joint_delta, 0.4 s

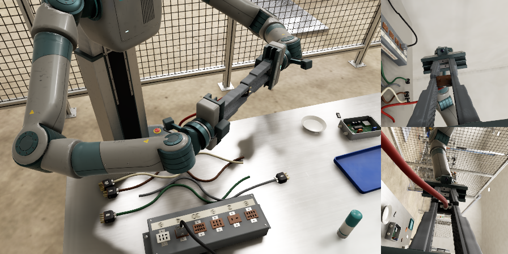R joints 50 46 -47 92 -34 57 14, 625 -116 229, 0 100 0, 0 0 100, 25. L joints 57 29 -59 95 -46 39 -158, 620 -88 229, -2 -100 0, 0 0 100, 25. Torso joints 698. Camera 906 -668 697, -46 55 -70, 78 63 -1

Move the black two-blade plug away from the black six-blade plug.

R500499500500500499500514 L500500499500500500501475
